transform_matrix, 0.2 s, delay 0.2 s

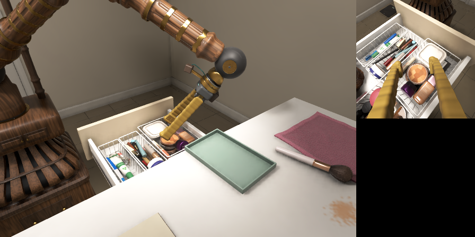R 740 513 805, -43 -48 -76, -76 65 3, 79. Camera 1361 142 1296, -70 47 -54, 57 82 -3
matrix: -0.485 -0.759 -0.435 0.740 -0.592 0.650 -0.476 0.513 0.644 0.026 -0.764 0.805; gripper: 0.079

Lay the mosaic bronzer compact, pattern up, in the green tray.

matrix: -0.487 -0.759 -0.433 0.740 -0.593 0.651 -0.475 0.513 0.642 0.025 -0.767 0.799
